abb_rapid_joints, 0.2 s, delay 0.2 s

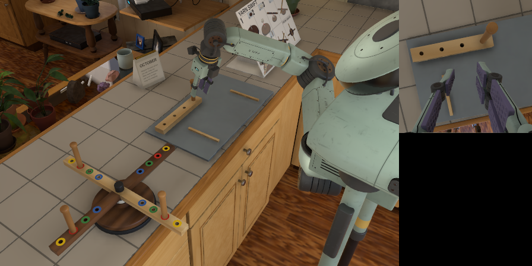R joints 62 105 -62 102 -83 101 49, 733 -73 143, 31 -2 -95, -9 -100 -1, 38. Torso joints 618. Base. Camera -13 738 869, 52 -56 -64, -75 -66 -3
MoveAbsJ [62.2,104.9,-62.2,102.2,-82.6,100.9,49.1], vmax, fine, tool0;
g_MoveTo 37.7;
Set_torso [617.7];
Set_base [0.0,0.0,0.0];

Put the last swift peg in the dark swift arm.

MoveAbsJ [61.4,104.9,-66.1,94.4,-86.8,99.5,47.9], vmax, fine, tool0;
